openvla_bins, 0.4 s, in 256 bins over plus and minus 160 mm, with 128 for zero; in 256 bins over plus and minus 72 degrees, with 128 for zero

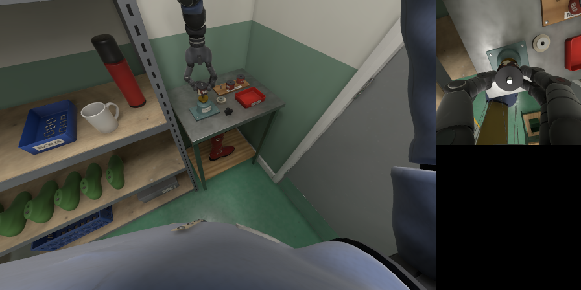R -78 -288 707, 0 58 82, 98 -14 10, 42, tips 0 -32 176, 15 32 178, -15 33 178. Base. Camera 1396, 0 -58 -82

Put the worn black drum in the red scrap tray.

133 102 95 128 127 127 46 128 128 128 128 128 128 128 128 128 128 128 128
